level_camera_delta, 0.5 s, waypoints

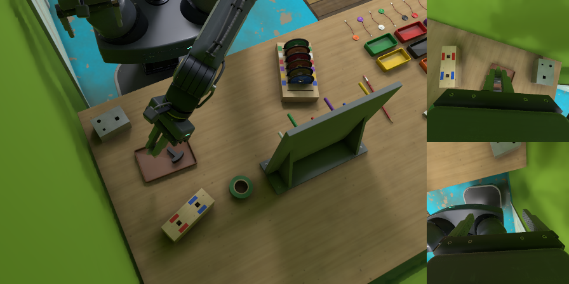R -260 742 626, 0 100 0, -95 0 -32, 110. L -102 815 331, -43 83 -36, -64 0 77, 14. Camera 946, 5 92 39, 100 -5 0

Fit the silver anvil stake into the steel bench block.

R500500500500500500500 L390520617500512500486
